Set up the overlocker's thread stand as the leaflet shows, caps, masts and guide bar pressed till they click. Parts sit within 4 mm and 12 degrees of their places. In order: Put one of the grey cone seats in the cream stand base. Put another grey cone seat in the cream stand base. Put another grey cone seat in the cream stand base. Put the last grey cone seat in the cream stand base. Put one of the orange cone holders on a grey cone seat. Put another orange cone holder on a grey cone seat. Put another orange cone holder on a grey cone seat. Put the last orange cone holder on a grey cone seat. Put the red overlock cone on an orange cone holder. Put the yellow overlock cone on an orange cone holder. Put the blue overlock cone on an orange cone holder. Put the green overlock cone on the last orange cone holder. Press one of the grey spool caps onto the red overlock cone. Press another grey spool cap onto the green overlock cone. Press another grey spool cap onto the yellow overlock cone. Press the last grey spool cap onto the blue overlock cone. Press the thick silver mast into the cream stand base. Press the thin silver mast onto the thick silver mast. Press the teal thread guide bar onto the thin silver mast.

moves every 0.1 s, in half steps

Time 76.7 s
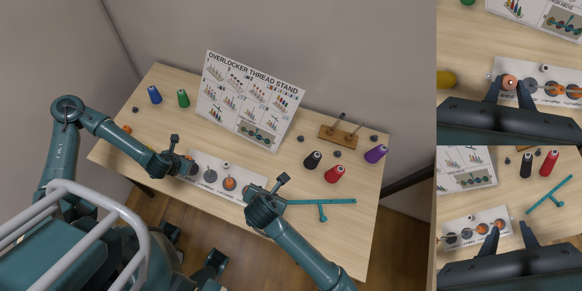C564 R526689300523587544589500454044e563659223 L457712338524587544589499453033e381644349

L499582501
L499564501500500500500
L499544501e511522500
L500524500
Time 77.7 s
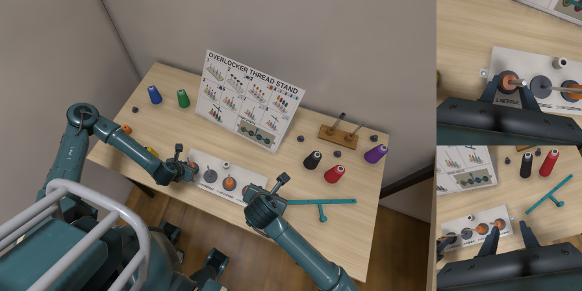C564 R526689300523587544589500454044e563659223 L457730338524587544588499453043e383653349

L500472500
L500442500
L500414500
L500398500500500500504e485436493
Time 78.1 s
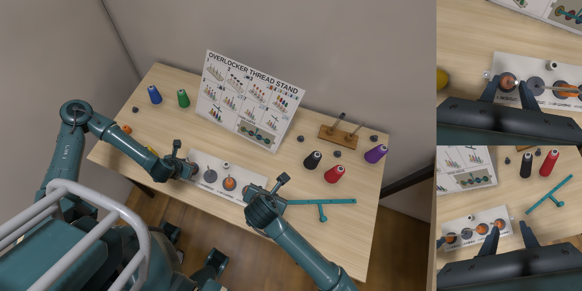C564 R526689300523587544589500454044e563659223 L457720338524587544589499453043e381648349

L496390504e478428488
L487394510499498501500
L461416526499492501500
L437448544500484500500
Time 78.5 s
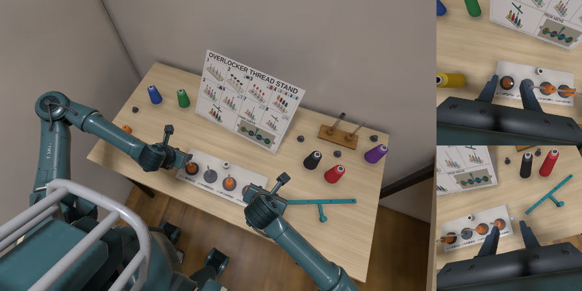C564 R526689300523587544589500454044e563659223 L453699340523587544589499455047e373635346

L421492556500476500500
L416530557500472500500
L415552559501470501500e434530483
L415556559501468501500
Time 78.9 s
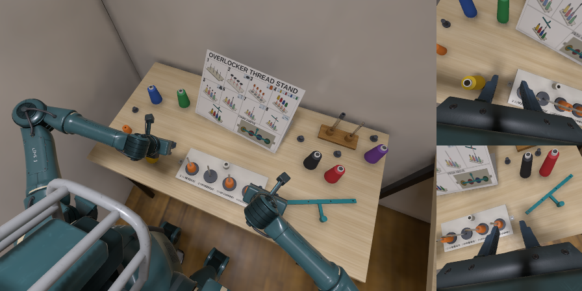C564 R526689300523587544589500454044e563659223 L438700351516587547595499470047e356640343

L416552560500468500500
L415550561499470501500
L415540564500470500500
L413532566501470501500e451516472
